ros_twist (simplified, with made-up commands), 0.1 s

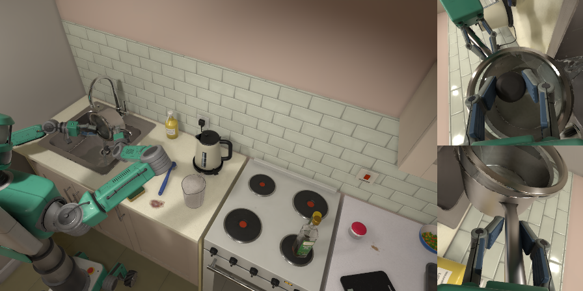R 635 -115 197, 83 55 -11, 2 16 99, 21. L 605 23 175, 36 -91 -22, 0 23 -97, 37. Base. Camera -373 -886 1265, 69 14 -71, 24 -97 5

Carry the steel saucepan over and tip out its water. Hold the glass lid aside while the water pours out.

right_twist: {linear: {x: -0.059, y: 0.026, z: 0.010}, angular: {x: -0.14, y: -0.46, z: -0.01}}
right_gripper: {position: 0.000}
left_twist: {linear: {x: -0.045, y: 0.011, z: -0.028}, angular: {x: 0.11, y: -0.45, z: -0.03}}
left_gripper: {position: 0.001}
cmd_vel: {linear: {x: 0.000, y: 0.000}, angular: {z: 0.00}}
